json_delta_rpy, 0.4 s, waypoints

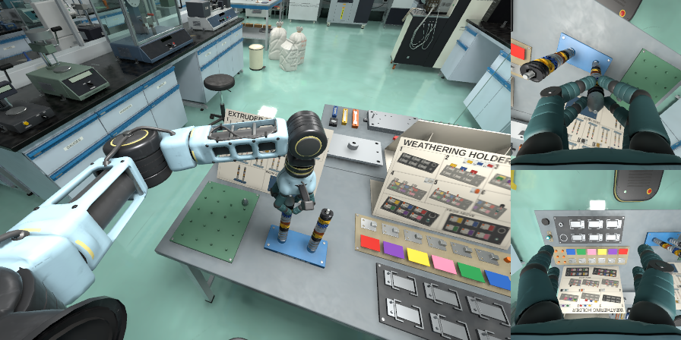R 359 -427 432, 0 0 -100, 0 100 0, 112, tips 19 -66 131, 19 66 131, -19 66 131, -19 -66 131. L 450 38 239, 0 0 -100, -42 91 0, 1, tips 19 10 128, 19 -7 127, -19 -18 131, -19 18 131. Base. Head 19 46. Camera 129 24 687, 66 23 -72, 32 -95 0

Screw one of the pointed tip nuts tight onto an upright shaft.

{"right": {"position": {"x": 0.3, "y": 0.4, "z": 0.1}, "rotation": {"roll": -0.1, "pitch": -0.1, "yaw": 0.0}}, "left": {"position": {"x": 2.4, "y": 17.7, "z": -2.0}, "rotation": {"roll": 0.2, "pitch": 0.3, "yaw": -60.4}, "grip": 0.00, "thumb": {"thumb_x": 0.0, "thumb_y": -7.8, "thumb_z": -4.0}, "index": {"index_x": 0.0, "index_y": 10.3, "index_z": -5.6}, "middle": {"middle_x": 0.0, "middle_y": 26.1, "middle_z": -11.3}, "ring": {"ring_x": 0.0, "ring_y": -26.0, "ring_z": -12.3}}, "base": {"forward": 0.4, "left": 0.5, "turn_left": 0.0}}
